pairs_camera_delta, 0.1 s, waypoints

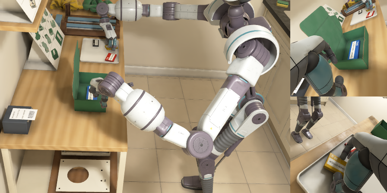R -229 -319 2404, -10 80 60, 41 58 -70, 24, tips 25 28 133, 25 88 135, 9 56 79. L -223 16 1730, -19 68 71, 52 69 -51, 23, tips 24 -28 133, 25 -89 135, 9 -54 93. Base. Camera 1246, 11 -78 -61

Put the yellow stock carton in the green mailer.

R: position x=+0 y=-3 z=-3 rotation rx=-0.2 ry=+0.3 rz=+0.6 grip=-15 thumb thumb_x=+1 thumb_y=+5 thumb_z=-1 index index_x=+1 index_y=-5 index_z=-1 middle middle_x=+0 middle_y=+0 middle_z=+0 | L: position x=+0 y=+0 z=-1 rotation rx=-0.1 ry=+0.0 rz=-0.6 grip=+1 thumb thumb_x=+0 thumb_y=+1 thumb_z=+1 index index_x=+0 index_y=+0 index_z=+0 middle middle_x=+0 middle_y=+0 middle_z=+0 | base forward=+0 left=+0 turn_left=+0.0
